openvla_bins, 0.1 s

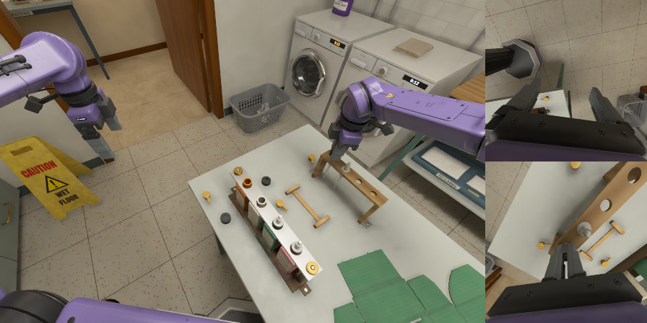R 290 -22 661, 0 62 78, -13 77 -62, 11. L -342 -58 550, 0 63 78, -18 -77 62, 93. Base. Camera 649, 0 -62 -78

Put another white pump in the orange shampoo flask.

128 116 113 128 128 128 1 128 128 128 128 128 128 253 128 128 128
